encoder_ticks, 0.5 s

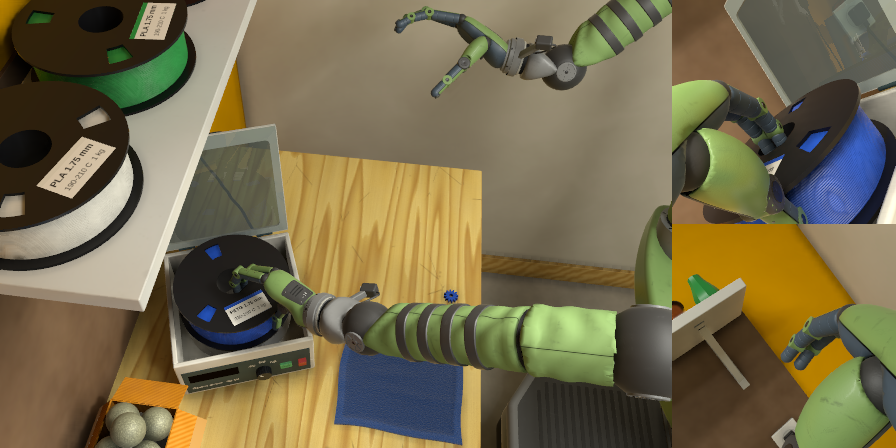R joints -12 5 -6 132 11 -54 41, 663 -221 396, 86 49 -16, 51 -78 36, 118, tips 15 -28 141, 23 110 144, 6 110 144. L joints 3 47 6 81 -49 -13 10, 884 150 133, 51 -14 -85, -74 43 -51, 74, tips 15 -1 146, 22 -91 145, 6 -90 145. Torso joints 474. Camera 679 717 1122, 8 -61 -79, -99 -14 0
1908,2099,1975,3551,2170,1437,2511,118,15,-28,141,23,110,144,6,110,144,2077,2580,2112,2974,1492,1901,2166,74,15,-1,146,22,-91,145,6,-90,145,474

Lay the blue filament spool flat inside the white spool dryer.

1908,2099,1975,3552,2169,1435,2512,118,15,-28,141,23,110,144,6,110,144,2056,2617,2049,2989,1545,1817,2134,60,16,-19,148,23,-75,143,5,-81,142,475
